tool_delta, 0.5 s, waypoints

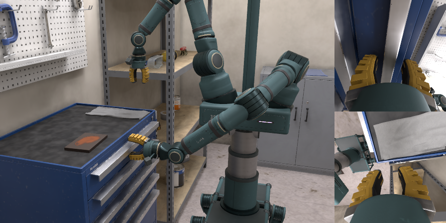R -136 333 1608, 1 100 -1, -95 1 31, 35. L -146 537 1270, -95 0 31, 0 -100 0, 51. Camera 604, 0 29 96, 100 0 0

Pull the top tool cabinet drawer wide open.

R500500500500500500499 L500500506500500500460
